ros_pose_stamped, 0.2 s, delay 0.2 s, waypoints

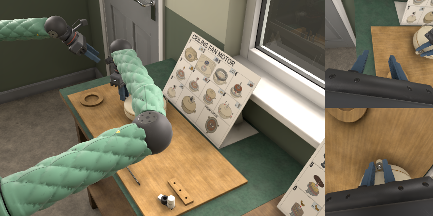R 750 226 67, 0 0 -100, 87 50 0, 20. L 720 436 158, 66 -21 -72, -30 -95 0, 50. Base. Camera 259 -941 936, 40 70 -60, 87 -50 0
right_pose: {position: {x: 0.7496, y: 0.2264, z: 0.0669}, orientation: {x: -0.502, y: -0.865, z: -0.002, w: 0.001}}
right_gripper: {position: 0.0195}
left_pose: {position: {x: 0.7203, y: 0.4362, z: 0.1585}, orientation: {x: 0.917, y: -0.139, z: 0.369, w: 0.057}}
left_gripper: {position: 0.0504}
base: {forward: 0.0000, left: 0.0000, turn_left: 0.000}

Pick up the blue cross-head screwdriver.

right_pose: {position: {x: 0.7504, y: 0.2265, z: 0.0760}, orientation: {x: -0.502, y: -0.865, z: 0.001, w: 0.001}}
left_pose: {position: {x: 0.7197, y: 0.4342, z: 0.1673}, orientation: {x: 0.917, y: -0.139, z: 0.369, w: 0.057}}
